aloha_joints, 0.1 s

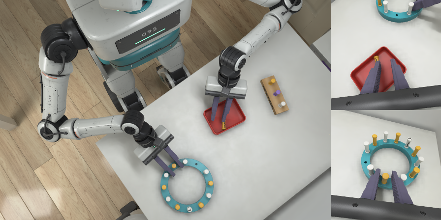R joints 31 35 -46 126 -162 80 44, 514 -111 39, 70 20 -68, 27 -96 0, 30. L joints 50 50 -60 134 -130 78 38, 429 111 45, 44 -32 -84, -59 -81 0, 26. Torso joints 297. Base. Camera 529 -146 1221, -18 9 -98, 48 88 -1
[0.875, 0.880, -1.052, 2.334, -2.270, 1.364, 0.663, 0.21, 0.535, 0.611, -0.811, 2.201, -2.832, 1.397, 0.759, 0.23, 0.297, 0.000, 0.000, 0.000]

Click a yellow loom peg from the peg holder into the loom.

[0.881, 0.878, -1.049, 2.334, -2.264, 1.369, 0.663, 0.21, 0.534, 0.606, -0.821, 2.184, -2.817, 1.412, 0.754, 0.23, 0.296, 0.000, 0.000, 0.000]
